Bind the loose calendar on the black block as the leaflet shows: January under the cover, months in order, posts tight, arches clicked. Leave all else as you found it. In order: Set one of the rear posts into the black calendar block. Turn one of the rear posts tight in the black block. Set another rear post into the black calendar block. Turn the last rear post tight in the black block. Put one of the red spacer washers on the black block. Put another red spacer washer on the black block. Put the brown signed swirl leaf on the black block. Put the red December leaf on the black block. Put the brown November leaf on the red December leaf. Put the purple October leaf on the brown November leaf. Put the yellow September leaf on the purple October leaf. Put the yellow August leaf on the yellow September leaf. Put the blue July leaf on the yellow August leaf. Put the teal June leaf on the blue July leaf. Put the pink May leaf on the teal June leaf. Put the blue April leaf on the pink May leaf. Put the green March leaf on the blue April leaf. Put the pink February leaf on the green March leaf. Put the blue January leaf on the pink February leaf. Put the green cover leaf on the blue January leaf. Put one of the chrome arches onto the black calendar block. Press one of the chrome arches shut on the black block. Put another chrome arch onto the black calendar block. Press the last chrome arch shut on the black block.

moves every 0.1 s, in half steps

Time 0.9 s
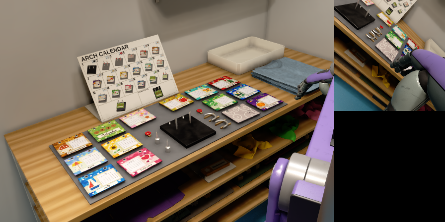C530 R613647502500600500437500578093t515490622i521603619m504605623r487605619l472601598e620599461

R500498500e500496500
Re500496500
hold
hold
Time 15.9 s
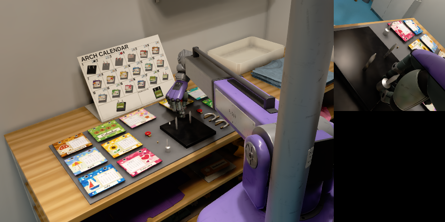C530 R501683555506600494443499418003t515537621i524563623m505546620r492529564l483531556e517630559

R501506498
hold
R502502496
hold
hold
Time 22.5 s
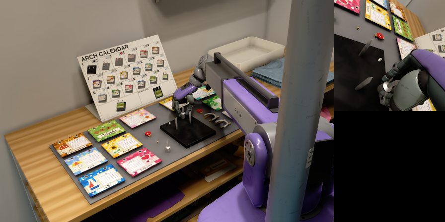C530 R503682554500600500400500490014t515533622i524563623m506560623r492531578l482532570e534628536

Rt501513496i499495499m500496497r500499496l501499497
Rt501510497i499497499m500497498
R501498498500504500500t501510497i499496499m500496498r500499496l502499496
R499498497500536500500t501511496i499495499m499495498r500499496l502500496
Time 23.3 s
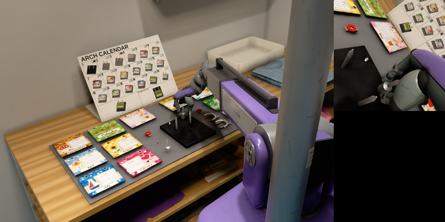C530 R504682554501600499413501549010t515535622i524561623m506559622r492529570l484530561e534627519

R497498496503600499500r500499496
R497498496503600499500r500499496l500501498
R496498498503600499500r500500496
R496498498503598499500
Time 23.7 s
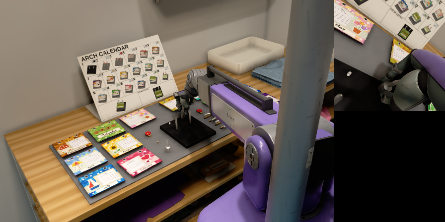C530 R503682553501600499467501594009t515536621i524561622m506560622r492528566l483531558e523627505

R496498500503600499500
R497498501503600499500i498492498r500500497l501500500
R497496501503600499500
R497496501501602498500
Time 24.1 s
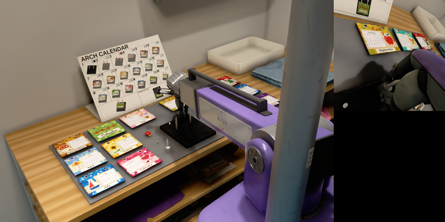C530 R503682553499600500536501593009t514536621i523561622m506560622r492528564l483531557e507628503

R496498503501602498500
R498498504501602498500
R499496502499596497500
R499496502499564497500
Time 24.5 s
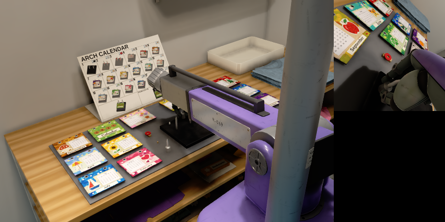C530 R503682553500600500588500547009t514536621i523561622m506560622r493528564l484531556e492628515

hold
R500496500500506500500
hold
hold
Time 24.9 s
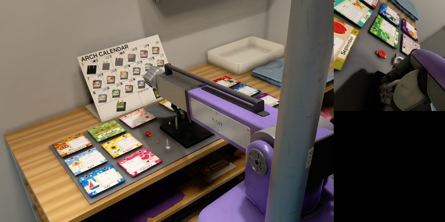C530 R503682554501600500593499536010t514536621i523561623m506560622r493528564l484531556e490628518

Rt502509497i499496499m500496498r500500499
Rt500501500i500499500m500499500r500500499l500500501
Rt500499500i500501500m500501500r499500500l499500500
Rr499500500l501500500
Rt500499500i500501500m500501500r500500499l501500500
Ri500501500r501500500l501500500
Rt500498500i500503500m500502500
Rm500502499
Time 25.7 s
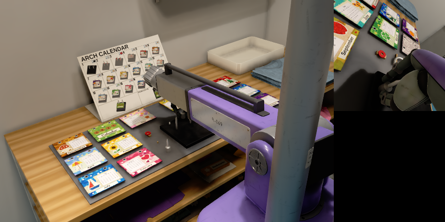C530 R502682554501600500593499536015t514533622i523564623m506563623r493528565l483531556e489628518

Ri500501500m500502499
Ri500499500
R501498498500480500500t501498500r499500503l500500502
R501498498500440500500m500500501r499501506l499500505
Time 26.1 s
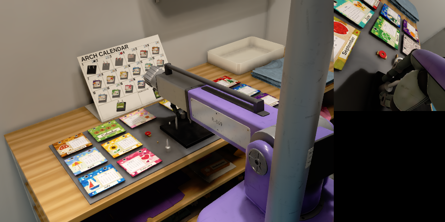C530 R502682554501600500591499540018t514532622i523564623m506565622r493528565l483531557e490628517

R504498497499408502500t501498500i500501500
R504498497499394502500i500501500l500499506
R504498497500394500500m501500500r499501506l500501507
R502500496500394500500m501501500r499502506l500502507
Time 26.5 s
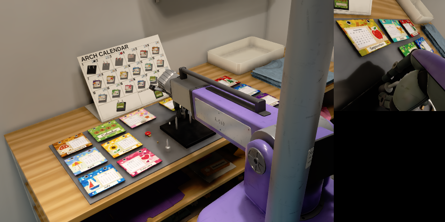C530 R502682553501600499544501590020t515530622i523565623m506565623r492529572l483530564e504627505

R504500497502394501500l500502505
R505498498501394503500r500501502
R507496499501398503500r500500501l500501502
R506496501501398503500r500500501l500501502
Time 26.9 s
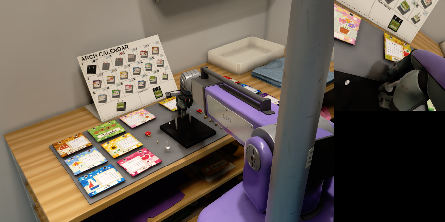C530 R503682553502600499470501595021t515530622i523565623m507566623r491531577l482532568e521627504

R504498502501398503500
R501498503499394502500
R501498503498392504500l500500501
R502498501498394504500
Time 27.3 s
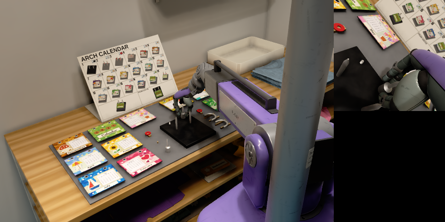C530 R503682553502600500413501550021t515530622i523565623m507566623r491531578l482533569e533627518

R504498502498394504500l500500501
R502498501497392501500
R501498503497390501500
R501498503497392501500
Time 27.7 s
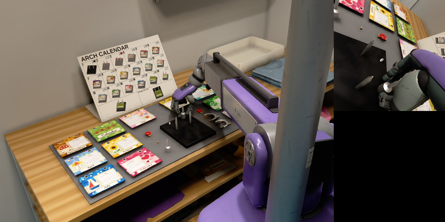C530 R503682554501600501403501476021t515530622i523565623m507566623r491531578l482532570e533628539

R501498503497392501500
R500498500498394499500
R500498500496406498500
R500498500496442498500
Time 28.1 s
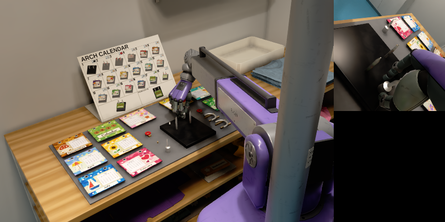C530 R503682554500600501445501417021t515530622i523565623m507566623r491531578l482532570e521628554

hold
hold
Rm500499500
Rt500503501i500496500m500495500
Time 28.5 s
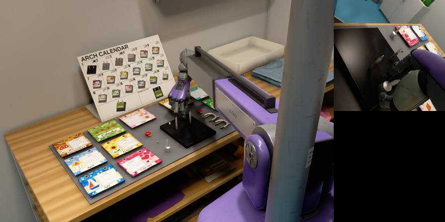C530 R503682554501600500452500412020t515530622i523565623m507565623r491531578l482532570e519628556

Rt500504501
Rt500505500i500495499m500495500
Rt500505500i500501500m500495500
Rt500505500i500501500m500499500
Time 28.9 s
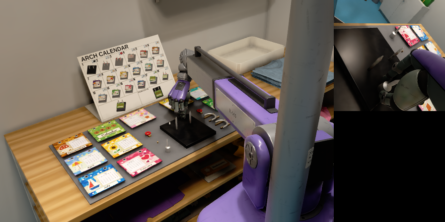C530 R503682554501600500452500412013t515534623i524564623m507561624r491531578l482532570e518628556

Rt501505498i499497500m499497499r500500499
Rt501510496i499494499m499494497r500499496l501499497
R501498498t501508496i499495499
R501498498500530500500t501509496i499495499r500499496l502499496
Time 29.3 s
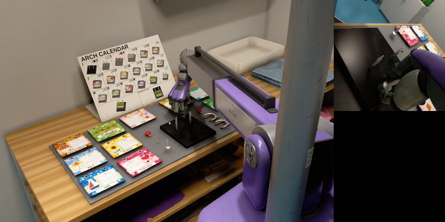C530 R503682554501600500450500413011t515535622i523563623m506560623r491530576l482531567e518628556

R502498496502572501500t501511496i499494499m500494497r500499496l502500496
R504496497502598501500r500499496l502500496
R502496496502608501500t502512495i499493498m500494497r500499496l501499496
R502496496502608501500t503515494m500493497r500499496l500499496
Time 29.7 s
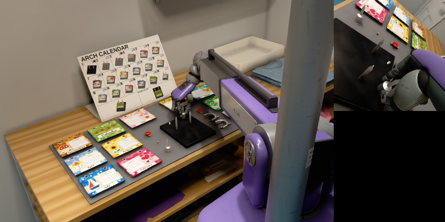C530 R503682554501600500406501465010t514535622i523562623m506559622r492529572l484531562e530628545

R500496496502608501500t503517493i499492498m500492497r500499496l500499496
R500496496502606501500r500499496
R500496496502606501500r500499496l500501498
R500496496504608502500r500500496
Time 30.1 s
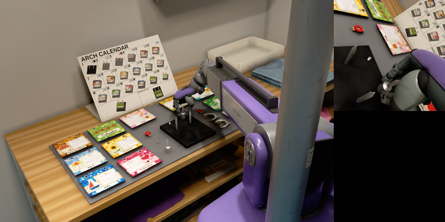C530 R504682554501600499408501540010t514535622i524561623m507559623r492528567l483531558e535628525

R498496495504606500500
R498496495503606499500
R497496496503604499500t504517493m499492496r500500497l501500500
R497496496503602499500
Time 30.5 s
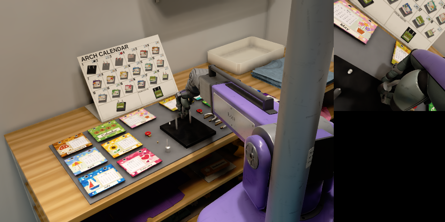C530 R504682553500600499461501592010t514536621i524561623m507559623r492528565l483531557e526627508

R495496497503602499500
R495496497503602499500
R496496500501604498500
R496496500502608496500
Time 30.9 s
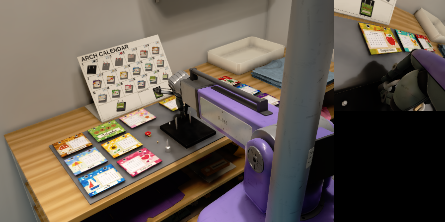C530 R503682553499600499533501594010t513536621i524562623m506560622r492528565l484531556e510627503

R495496502502608496500
R496496503501608498500
R496496503501606498500
R496494503499584497500
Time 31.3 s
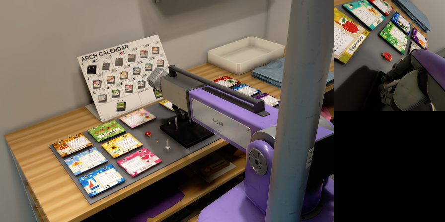C530 R503682553500600500589500546010t513536621i524562623m506560622r492528565l484531556e493628513

R496494503499542497500t505516494m499491496r500501498
hold
hold
R501498498500500500500
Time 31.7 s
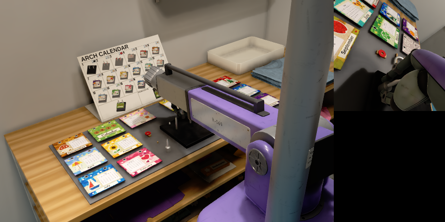C530 R503682553500600500593500536010t514536621i524562623m505560622r492529564l484531556e490628518

hold
hold
hold
R501498498
hold
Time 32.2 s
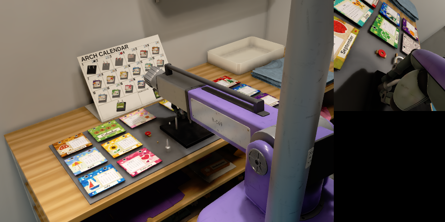C530 R503682553500600500593500536010t515536621i524562623m505559622r492529564l484531556e490628518

hold
Ri498490498m500492497l500500501
Rt503515494i498491498m500493497
Rt501507498i499496499m500497499r500500499
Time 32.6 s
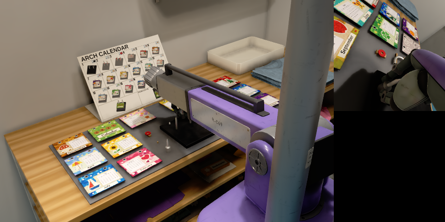C530 R503682553500600500593500536011t515535622i523562623m506559622r492529564l483531556e490628518

Rt499500500i501500500m500501500r500500501l501500500
Rt500499500i500501500r500500501
Ri500501500m500501500r500500499
Rt500499500i500501500r500500499
Rt500499500i500502500m500502500
Rt500497499i500504499m500503499
Rt500497500i500503500
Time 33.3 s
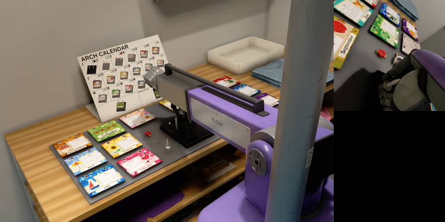C530 R503682553500600500593500536017t515532621i524566623m506563622r493529565l484531556e490628518

Rt500497500i500501500m500502500r499500503l499500504
Ri500499500m500502501l499500505
R502498501500474500500t500498500i500498500r499501509l499501510
R501496503500432500500l500500505
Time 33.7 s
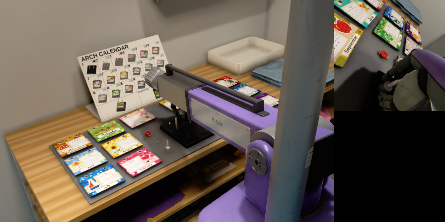C530 R503682554500600500588500548021t515530622i524566623m506565623r492529572l482531563e490628516

R501494498500404500500m501501500l500500506
R502496496500394500500r500501503l500501506
R504498497500392500500r500501503
R504498497499392502500l500501502
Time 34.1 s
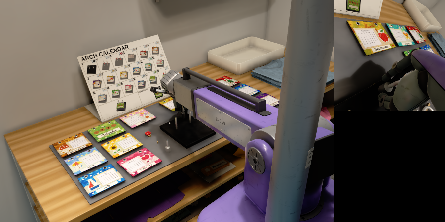C530 R502682553501600499531501595021t515529622i524566623m506566623r492531577l482532569e504627504

R505498498501394503500r500501501l500501502
R504498500501396503500
R504498500501396503500
R504498500501396503500
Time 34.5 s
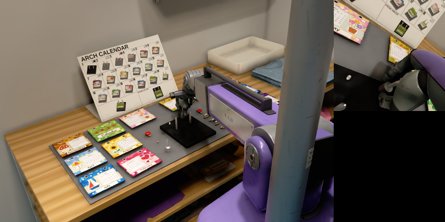C530 R503682553502600499459502591021t515529622i524566623m507566623r492532578l482532570e522627505

R504498502501398503500
R504496502501394503500
R504496502498392504500
R502498501498392504500
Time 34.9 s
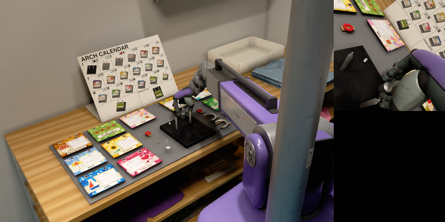C530 R503682553501600500408501538021t515529622i524566623m507566623r492532578l482532570e533627519

R501498503499392502500
R501498503499392502500
R501498503497392501500
R502498501497394501500
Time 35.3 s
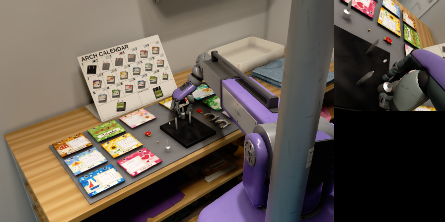C530 R503682554501600501407501462021t515529622i524566623m507566623r492532578l482532570e532628540

R502498501497394501500
R500498500498392499500
R499496502496412498500
R500496500496452498500
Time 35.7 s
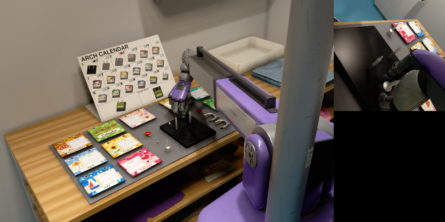C530 R503682554500600500450501413021t515529622i524566623m507566623r492532578l482532570e520628555

hold
R501498498
hold
Rt500501500i500498500m500499500
Rt500504500i500494499m500495500
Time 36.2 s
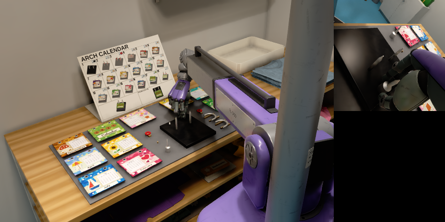C530 R503682554501600500452500412021t515529622i524565623m507566623r492532578l482532570e519628556

hold
Rt500504500i500498499m500495500
Rt500504500i499501500m500495500
Ri499502500m499500500
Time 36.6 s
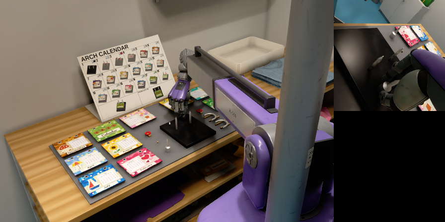C530 R503682554501600500452500412013t515534622i524563623m507561624r492532578l482532570e518628556

Rt501503499i499499500m500497499
Rt501508497i499496499m500494497r500499496l501499497
R501498498500504500500t501506497m500495497l502499496
R501498498502538501500t501507497m499494497r500499496
R504498497502578501500t501509496i500496499r500499496l502499496
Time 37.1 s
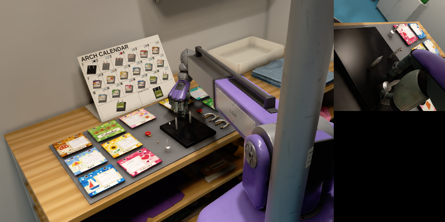C530 R503682554501600500444501417012t515535621i523563622m506560622r492531575l483531566e521628555

R504498497502602501500t501511496i500495499m500494498r500499496l501499496
R502498496500606500500t502512496i499494499m500493498r500499496l501499496
R502498496502608501500t502514495i499493499m500492497r500499496l501499496
R502498496502608501500t502515494r500499496
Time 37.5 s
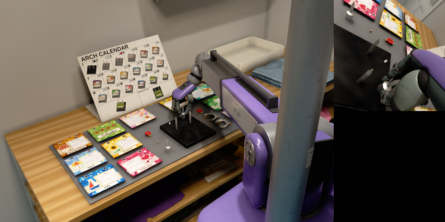C530 R503682554501600499403501477011t515535621i523562623m506560623r492529571l484530561e533628540

R501496494502608501500t502516494i499493498m499491496r500499496l500500498
R500498496502608501500r500499496
R500498496503608499500
R500498496503608499500r500500496l500501499
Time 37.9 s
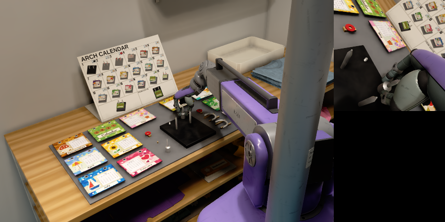C530 R504682554501600498414502552010t514535621i523561622m505559622r492528567l483530559e533628519

R498498495504606500500
R497496496504602500500
R495496497503600499500
R495496497503602499500t504515494i498492498m501493497r500501498l501500500
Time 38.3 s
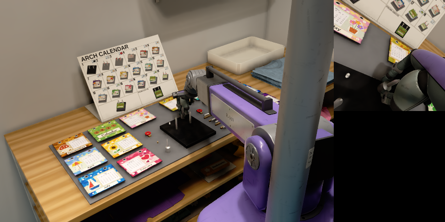C530 R503682553500600499472501596009t513536621i524562622m505558622r492528565l483531557e522627504

R496496500503604499500
R496496500501606498500
R495496502501608498500
R495496502502608496500
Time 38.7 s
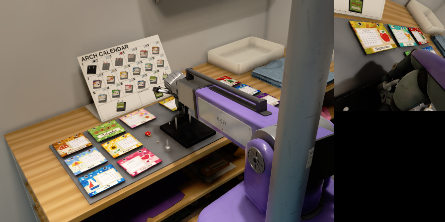C530 R503682553499600499545501589009t513536621i523562623m506559622r493529564l483531557e505628505

R496496503502608496500
R496496503501606498500
R498496504501576498500
R498496504499536497500
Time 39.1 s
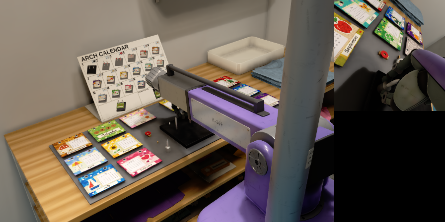C530 R503682553500600501592500540009t513536621i523562622m507559622r493529564l483531557e491628516

Rt506516494m499493497
hold
R499496502500500500500
R503498499
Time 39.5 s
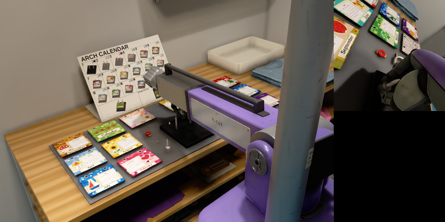C530 R503682553500600500593500536009t514536621i523562623m506558622r493529564l483531557e490628518

hold
R502498501
hold
R503498499
